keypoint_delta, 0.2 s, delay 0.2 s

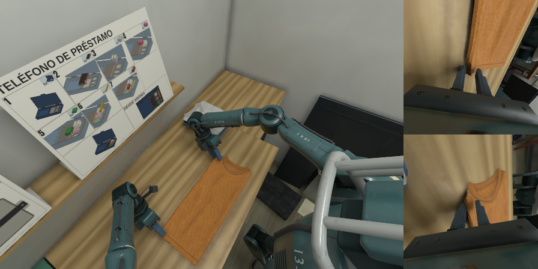R 74 798 495, 46 81 -36, 64 -58 -50, 22. L -150 801 181, 46 81 -35, 64 -58 -50, 23. Base. Camera 825, 0 79 62, 100 0 0

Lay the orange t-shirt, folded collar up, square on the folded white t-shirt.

R496500502498502503504496499 L497498502
